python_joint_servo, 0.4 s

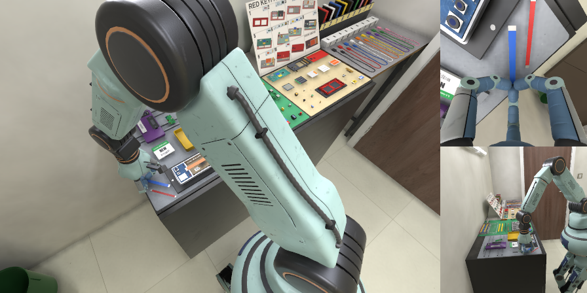R joints -24 31 110 -3 34 -74, 419 194 11, -1 1 -100, -18 98 1, 3, tips 0 -13 131, 9 4 132, -6 3 132. Torso joints 304. Camera 29 169 643, 47 -33 -82, -57 -82 0
arm.servo_j([-0.417, 0.547, 1.912, -0.053, 0.601, -1.290])
arm.gripper.move(0.003)
arm.move_thumb(0.000, -0.013, 0.131)
arm.move_index(0.009, 0.004, 0.132)
arm.move_middle(-0.006, 0.003, 0.132)
torso.move(0.304)

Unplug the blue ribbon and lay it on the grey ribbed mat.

arm.servo_j([-0.417, 0.542, 1.957, -0.069, 0.518, -1.276])
arm.gripper.move(0.000)
arm.move_thumb(0.000, -0.009, 0.130)
arm.move_index(0.004, 0.001, 0.128)
arm.move_middle(-0.001, 0.000, 0.128)
